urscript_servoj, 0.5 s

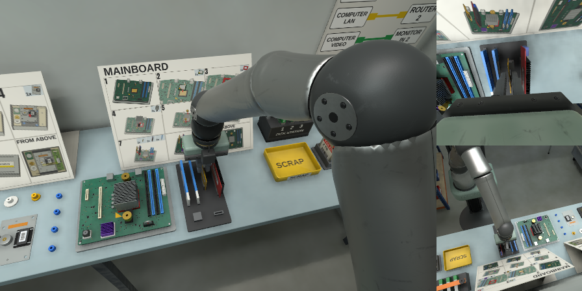R joints -18 34 -1 103 3 42 15, 534 160 61, 0 3 -100, -1 -100 -3, 12. Torso joints 503. Base. Camera 135 258 668, 60 -20 -78, -24 -97 6
servoj([-0.3111, 0.5909, -0.0148, 1.7997, 0.0554, 0.7399, 0.2649])
rq_move(227)
set_torso([0.503])
set_base([0.000, 0.000, 0.0000])

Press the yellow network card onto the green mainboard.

servoj([-0.3111, 0.6045, -0.0137, 1.8039, 0.0560, 0.7210, 0.2647])
